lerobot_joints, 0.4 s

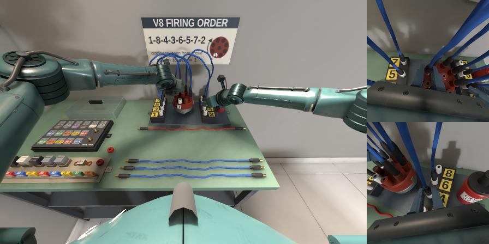R joints 93 38 -108 87 62 -29 40, 652 -119 93, 67 39 -64, 50 -87 0, 19. L joints 102 15 -113 73 62 -46 67, 690 43 143, 73 -13 -67, -18 -98 0, 18. Torso joints 376. Base. Head 0 43. Camera 112 0 459, 73 0 -68, 0 -100 0
{"right_j1.pos": 92.7, "right_j2.pos": 37.6, "right_j3.pos": -107.7, "right_j4.pos": 87.1, "right_j5.pos": 62.0, "right_j6.pos": -28.7, "right_j7.pos": 40.0, "right_grip.pos": 17, "left_j1.pos": 101.5, "left_j2.pos": 15.3, "left_j3.pos": -112.5, "left_j4.pos": 73.1, "left_j5.pos": 62.0, "left_j6.pos": -45.8, "left_j7.pos": 66.5, "left_grip.pos": 16, "t1.pos": 375.7, "forward.pos": 0.0, "left.pos": 0.0, "turn_left.pos": 0.0, "pan.pos": 0.0, "tilt.pos": 43.0}

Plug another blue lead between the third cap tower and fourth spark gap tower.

{"right_j1.pos": 95.3, "right_j2.pos": 41.8, "right_j3.pos": -107.9, "right_j4.pos": 93.4, "right_j5.pos": 62.6, "right_j6.pos": -31.9, "right_j7.pos": 39.1, "right_grip.pos": 17, "left_j1.pos": 104.7, "left_j2.pos": 18.5, "left_j3.pos": -112.0, "left_j4.pos": 80.7, "left_j5.pos": 62.6, "left_j6.pos": -49.7, "left_j7.pos": 67.0, "left_grip.pos": 16, "t1.pos": 375.7, "forward.pos": -0.1, "left.pos": 0.0, "turn_left.pos": 0.0, "pan.pos": 0.0, "tilt.pos": 43.0}
